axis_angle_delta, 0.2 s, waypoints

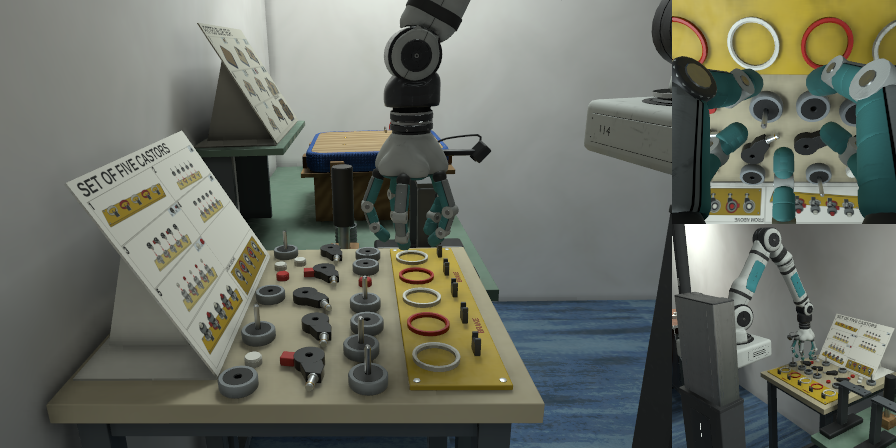R 460 -52 138, 0 0 -100, 90 44 0, 59, tips 0 -37 147, 37 -12 147, 22 31 147, -22 31 147, -36 -11 147. Base. Camera 662 682 399, -12 -94 -31, -99 13 -4

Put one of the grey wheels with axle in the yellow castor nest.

position: 5.8 5.3 -3.0; rotation: 0.78 -0.56 0.27 0.4; gripper: 3.2; thumb: 0.0 1.4 0.0; index: -1.5 0.5 0.0; middle: -0.7 -1.0 0.0; ring: 0.7 -0.9 0.0; little: 1.4 0.4 0.0
base: 0.1 0.0 0.0
